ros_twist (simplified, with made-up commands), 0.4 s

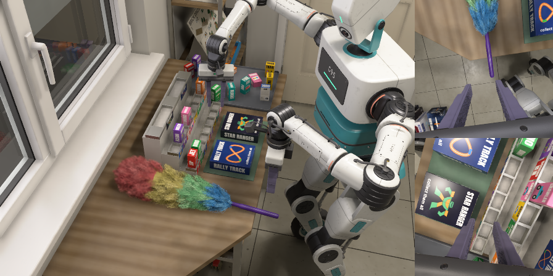R 460 -279 130, 1 0 -100, 97 -23 1, 38. L 397 222 198, 0 -1 -100, -45 -89 0, 50. Base. Camera 784 1121 1255, -15 -72 -67, -98 21 -1

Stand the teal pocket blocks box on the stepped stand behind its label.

right_twist: {linear: {x: -0.137, y: -0.222, z: -0.007}, angular: {x: 0.01, y: 0.00, z: 0.24}}
right_gripper: {position: 0.038}
left_twist: {linear: {x: 0.000, y: 0.000, z: 0.000}, angular: {x: 0.00, y: 0.00, z: 0.00}}
left_gripper: {position: 0.050}
cmd_vel: {linear: {x: 0.000, y: 0.000}, angular: {z: 0.000}}
